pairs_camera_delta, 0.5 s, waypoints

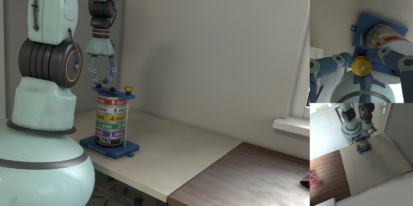R -198 -80 1052, -9 97 24, 67 24 -70, 32, tips 0 -24 146, 23 4 145, -16 18 145. Base. Camera 1168, 10 -97 -23

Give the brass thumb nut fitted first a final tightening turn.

position x=+8 y=-27 z=-12 rotation rx=+1.7 ry=-20.0 rz=-5.1 grip=+5 thumb thumb_x=+0 thumb_y=-3 thumb_z=+0 index index_x=+0 index_y=+9 index_z=+1 middle middle_x=-7 middle_y=-4 middle_z=+1 | base forward=-1 left=+0 turn_left=+0.0
